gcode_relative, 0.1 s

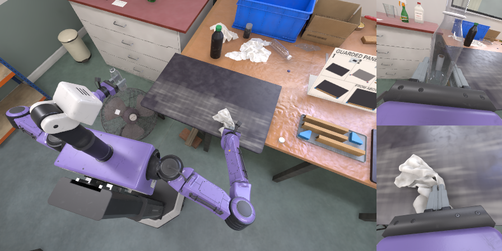R 444 -473 856, 73 -5 -69, -8 -100 -1, 3. L 567 284 963, 94 -31 -14, -31 -95 0, 50. Base. Camera -50 -372 1823, 42 15 -90, 27 -96 -4

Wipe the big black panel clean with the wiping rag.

T1 G91 G1 X-4.7 Y-29.0 Z0.0 A0.0 B-0.2 C-3.6 S0.0
T2 G91 G1 X0.0 Y0.0 Z0.0 A0.0 B0.0 C0.0 S44.0
